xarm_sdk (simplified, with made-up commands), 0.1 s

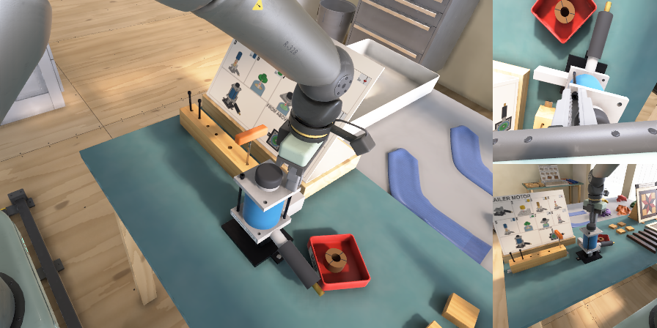R 569 -89 1007, -1 -1 -100, -94 -34 1, 8. Camera 200 -342 1474, 49 51 -71, 78 -62 9
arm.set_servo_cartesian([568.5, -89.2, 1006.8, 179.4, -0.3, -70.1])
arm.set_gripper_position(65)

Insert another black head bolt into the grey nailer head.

arm.set_servo_cartesian([568.6, -89.2, 1006.8, 179.4, -0.3, -70.0])
arm.set_gripper_position(173)
